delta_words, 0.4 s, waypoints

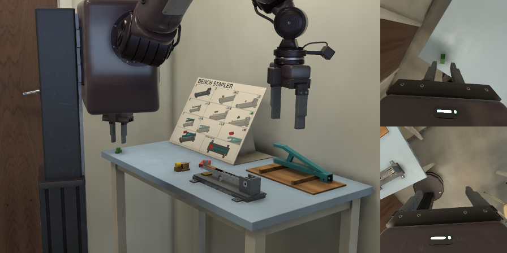R 216 215 1112, 0 100 0, 26 0 -96, 110. L -274 452 1903, 0 100 0, 92 0 -39, 34. Base. Camera 506, 0 21 98, 100 0 0

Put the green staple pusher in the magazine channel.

R tipaway 0 L left 2 down 30 away 2 ccw 1 B500500500
